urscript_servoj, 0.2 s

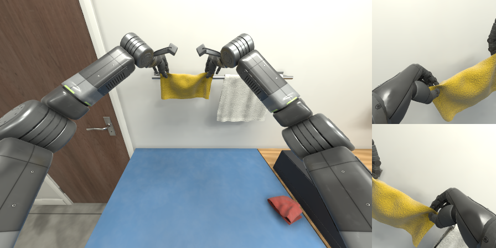R joints 98 18 -54 64 39 -64 40, 711 -104 699, 57 17 -81, 82 0 58, 6, tips 16 38 123, 21 57 125, 4 61 126, -13 60 121, -28 54 110. L joints 106 20 -71 63 50 -58 48, 712 94 700, 57 -18 -80, -82 0 -58, 6, tips 16 -37 123, 22 -56 126, 4 -59 125, -12 -59 121, -27 -55 109. Torso joints 340. Base. Head 0 30. Camera 90 0 798, 86 0 -51, 0 -100 0
servoj([1.7119, 0.3111, -0.9423, 1.1163, 0.6879, -1.1210, 0.6911]) # right
rq_move(239) # right
set_thumb([0.016, 0.038, 0.123]) # right
set_index([0.021, 0.057, 0.125]) # right
set_middle([0.004, 0.061, 0.126]) # right
set_ring([-0.013, 0.060, 0.121]) # right
set_little([-0.028, 0.054, 0.110]) # right
servoj([1.8505, 0.3573, -1.2338, 1.1006, 0.8660, -1.0075, 0.8299]) # left
rq_move(240) # left
set_thumb([0.016, -0.037, 0.123]) # left
set_index([0.022, -0.056, 0.126]) # left
set_middle([0.004, -0.059, 0.125]) # left
set_ring([-0.012, -0.059, 0.121]) # left
set_little([-0.027, -0.055, 0.109]) # left
set_torso([0.340])
set_base([0.000, 0.000, 0.0000])
set_head([-0.0015, 0.5235])

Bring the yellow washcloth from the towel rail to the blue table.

servoj([1.7130, 0.3110, -0.9416, 1.1187, 0.6897, -1.1298, 0.6934]) # right
rq_move(255) # right
set_thumb([0.016, 0.045, 0.121]) # right
set_index([0.020, 0.051, 0.123]) # right
set_middle([0.004, 0.056, 0.124]) # right
set_ring([-0.012, 0.060, 0.122]) # right
servoj([1.8509, 0.3594, -1.2334, 1.1057, 0.8675, -1.0127, 0.8301]) # left
rq_move(255) # left
set_thumb([0.016, -0.046, 0.121]) # left
set_index([0.020, -0.050, 0.124]) # left
set_middle([0.004, -0.057, 0.124]) # left
set_base([0.000, 0.000, -0.0002])
set_head([0.0006, 0.5227])
